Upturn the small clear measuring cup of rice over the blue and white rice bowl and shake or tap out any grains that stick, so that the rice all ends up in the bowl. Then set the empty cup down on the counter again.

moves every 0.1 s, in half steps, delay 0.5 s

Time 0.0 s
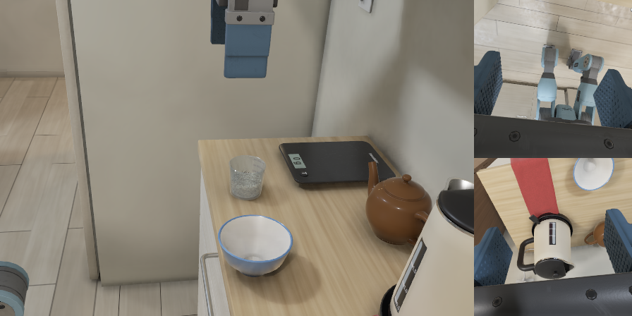C530 R502541370500600500484500599094e437511296 L486538502500600500516500401094e402508553

hold
R500502502
R500506510504500500500
R500512522510500500500
R499522536516500502500e508510506
R499530552522502504500e510512508
R497534566526502504500e512518510
R493538578532504506500e514524510
R491542590540508509500e516530510
R488540600546510511500e518534512
R484538606548514515500e520538516
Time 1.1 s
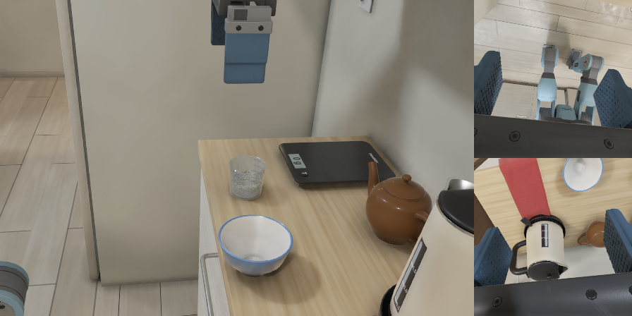C530 R502543374500600505484495599094e438513297 L486538502500600500516500401094e402508553

R482534612552518519500e520544516
R482530612554522523500e520550516
R484524608556528527500e520552518
R488518604556534533500e518554518
R493516596553538537500e518560520
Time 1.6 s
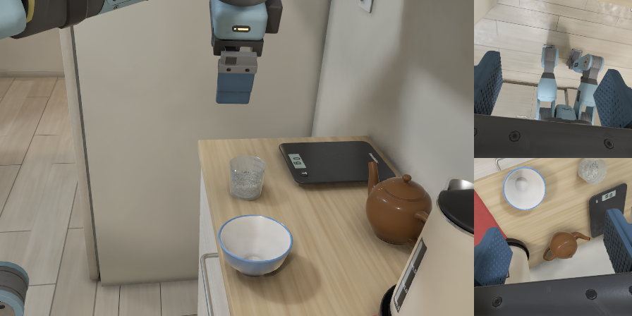C530 R501554398494592539491460591094e443519300 L486538502500600500516500401094e402507553

R501516586551540541500e514560518
R509520572549544543500e512564518
R515524558545548547500e512566518
R521530544541550549500e508562518
R526540532535550549500
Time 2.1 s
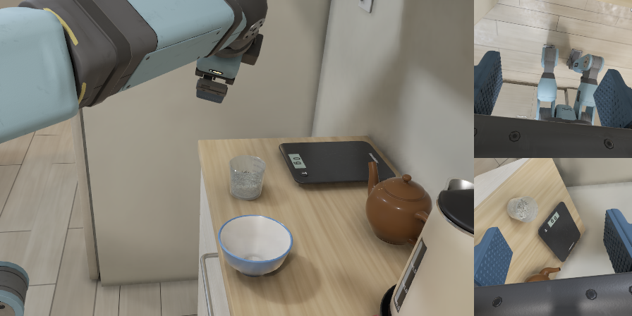C530 R497562428491559580524423559094e448532306 L486538502500600500516500401094e402507553

R526552522529550550500
R524558512525550548500
R520566504521548546500e498558516
R516570496515544544500e496554514
R510572492511542542500e494548510
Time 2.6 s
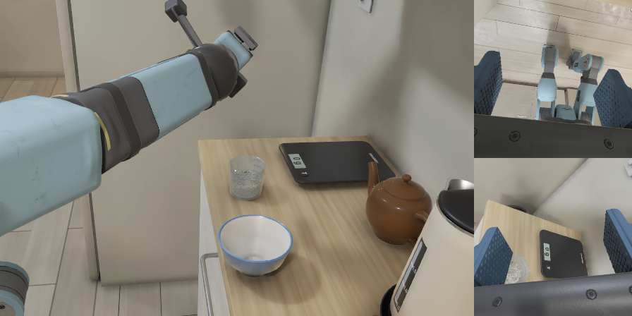C530 R500568446514519597570429504094e452549311 L486538502500600500516500401094e402508553

R504570488507538538500e494544510
R500564488506532532500
R496558488504528526500
R494548490500522522500
R494536492500516518500
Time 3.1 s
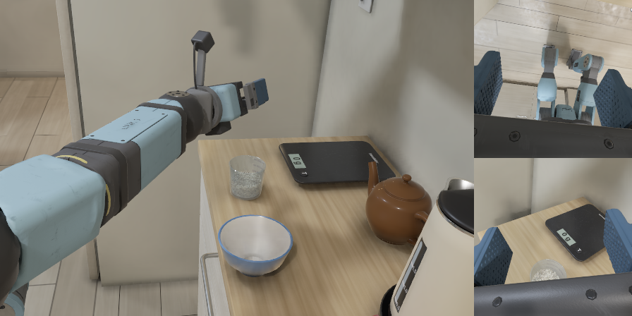C530 R506585449550513586584470455094e452564316 L486538502500600500516500401094e402508553

R496524494500510512500
R498514496500506506500
hold
hold
R506526512496500502500
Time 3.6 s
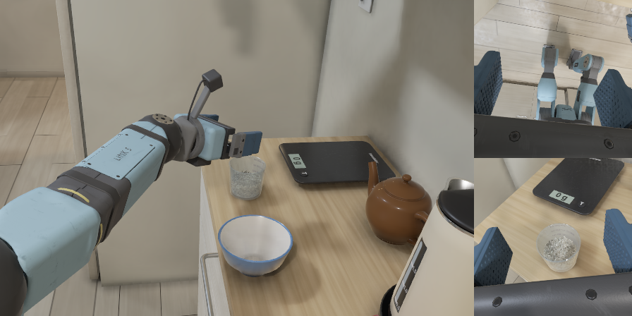C530 R506602446567527569572496431094e450574318 L487538502500600500516500401094e402508553

R512556522494500506500
R522576530494500506500
R528584530494500506500
R526574528
R520556520
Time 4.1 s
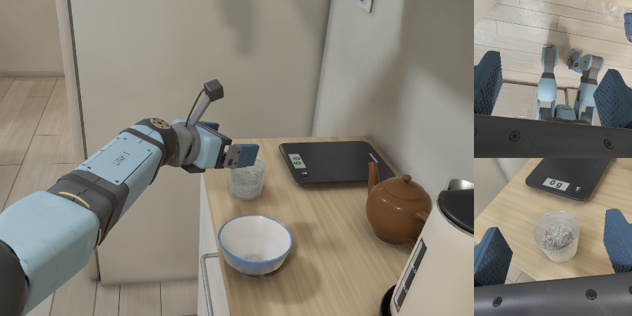C530 R505605445569531565569500427094e450575319 L486538502500600500516500401094e402508553

R514536514
R508520508
R504508502
hold
hold
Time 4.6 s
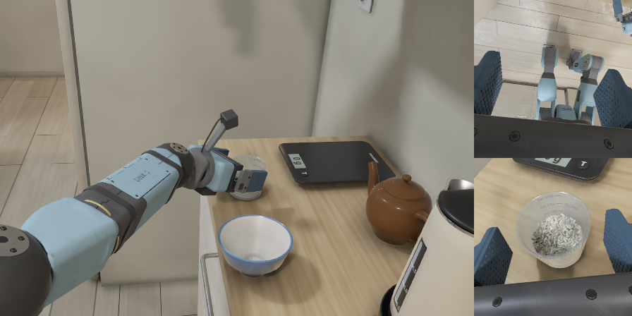C530 R511624453567537564569500427094e450582331 L487538502500600500516500401094e402508553

R500500500500500500469
hold
hold
hold
hold
hold
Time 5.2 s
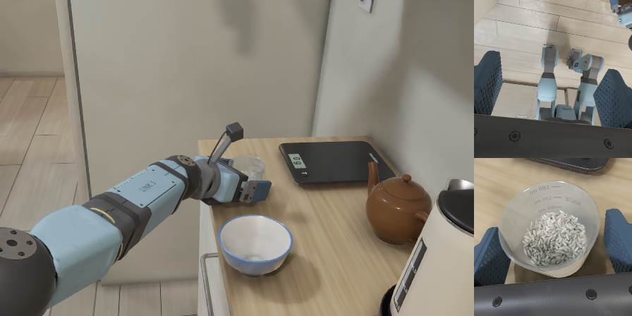C530 R513629455568537564569500427094e449586334 L486538502500600500516500401094e402508553

hold
hold
R500488500
R500470496500502502500
R498442486504506504500
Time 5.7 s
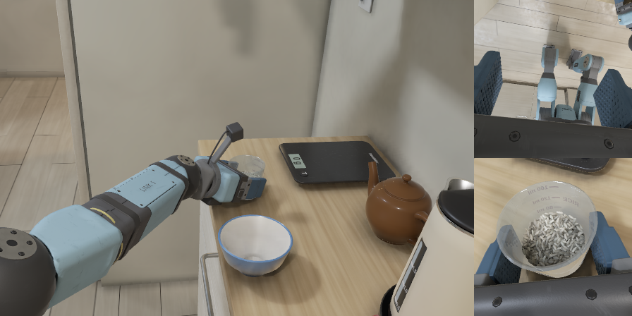C530 R513629455568537564569500427067e449586334 L486538502500600500516500401094e402508553

R496424470508512506500
R493428450516516512500
R489442432522520516500
R487460418526522518500
R485474412528524520500
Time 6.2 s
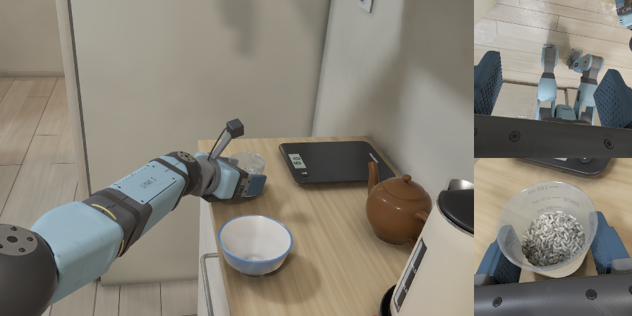C530 R513626454568538563568500427067e450584334 L487538502500600500516500401094e402508553

R483486408532526522500
R483492410536526523500
R487498426532522520500
R493500446524516516500
R496500472512508508500
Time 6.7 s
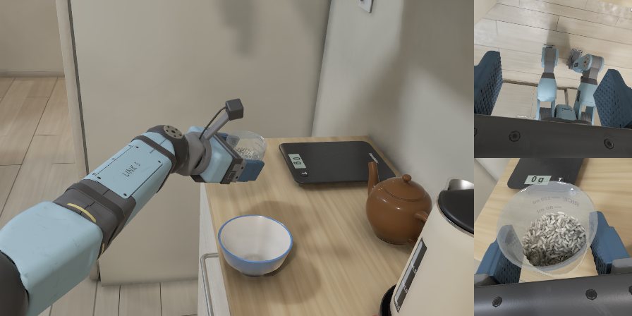C530 R510610439573537558554521419068e448579317 L486538502500600500516500401094e402508553

hold
R500500500
hold
hold
R500500500
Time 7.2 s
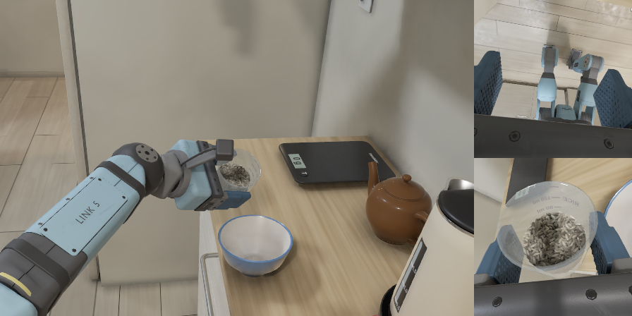C530 R506607419577536553532550420068e437587299 L486538502500600500516500401094e402508553

R500500500504502502500
R506500500528512516500
R512498500552524531500
R516502496563528539500
R518506492569530543500
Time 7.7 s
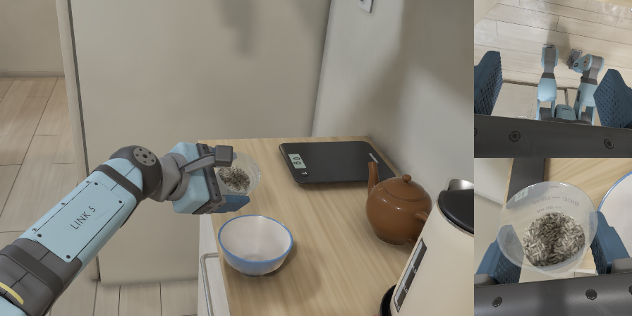C530 R506607417578536552529553420067e437587298 L487538502500600500516500401094e402508553

R518504486567528541500
R516498486559524537500
R512494486550520531500
R510494488542518525500
R508496490536516523500
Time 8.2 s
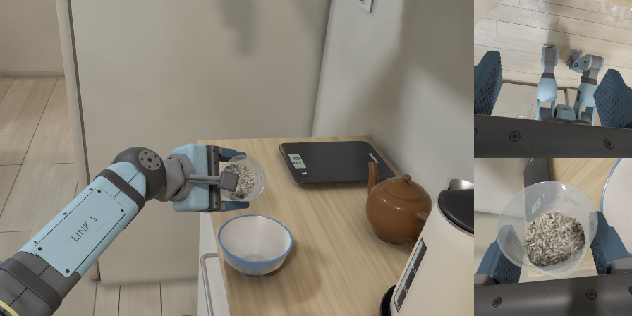C530 R508607416578534552505580441068e433596300 L486538502500600500516500401094e402508553

R508496490534514521500
R508498488532512516500
R506500488532510514500
R506498488532510512500
R504500488532510512500
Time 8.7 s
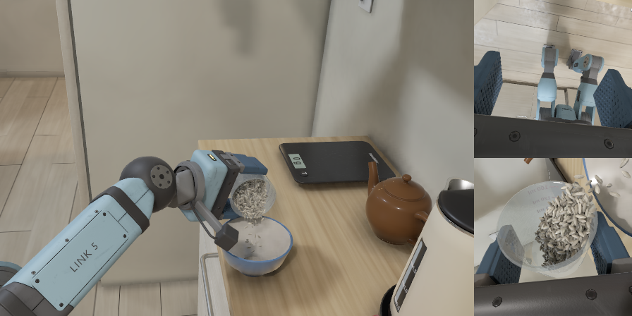C530 R512607413579532553467594493068e425610304 L486538502500600500516500401094e402508553

R504502490534510513500
R504502488534508513500
R504500486534508513500
R504498486538510515500
R504490486544510517500
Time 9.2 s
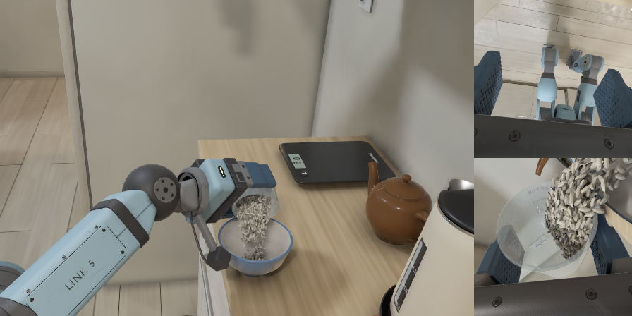C530 R514607410580528553454585524068e419618307 L486538502500600500516500401094e402508553

R504480484548508519500
R504466484550508521500e475530536
R502462486548508519500
R500488492530504510500
R500512498
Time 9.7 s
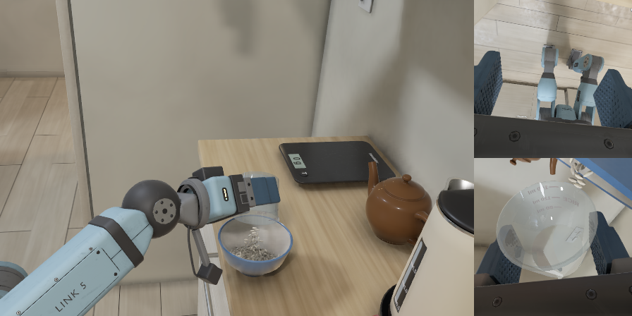C530 R515607406581521554447566553067e412627312 L486538502500600500516500401094e402508553

R502490500
R500462500
R500490500
R500532500
R500518500
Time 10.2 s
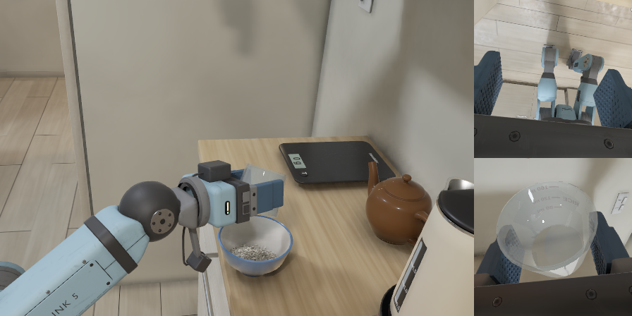C530 R516600402583510555444526579067e405634320 L486538502500600500516500401094e402508553

R500478500
R500472500
hold
R500500500
hold
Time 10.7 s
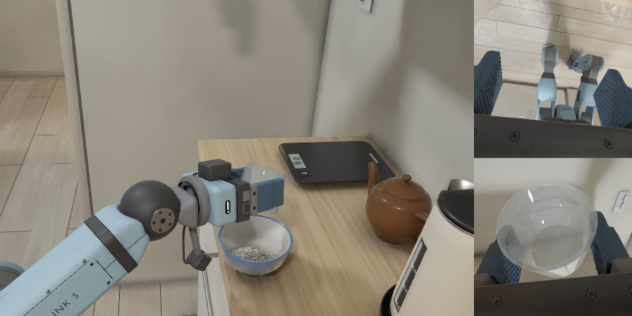C530 R516599402583510555444526579067e405634320 L486538502500600500516500401094e402508553

R500500502494500498500
R498500516468494488500
R498502530436486475500
R497504540415478465500
R497506548405472459500
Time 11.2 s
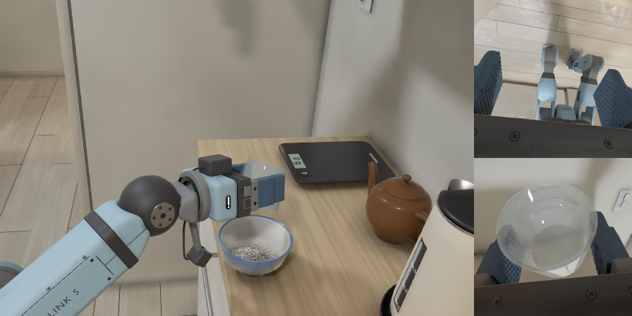C530 R516597402583510555444526579067e406633320 L487538502500600500516500401094e402508553

R495506556403468455500
R495506562407464451500
R495506564411462445500
R495506568415460441500
R495510572417458441500
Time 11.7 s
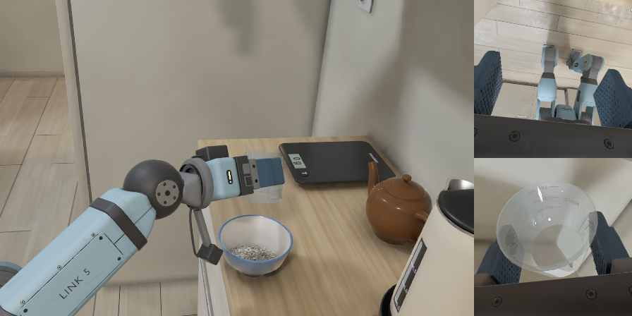C530 R516597408580520557446565554067e417622312 L487538502500600500516500401094e402508553

R495514576417456439500
R495522576419456437500
R493530574421458439500
R495544568429460443500
R495556562441464451500
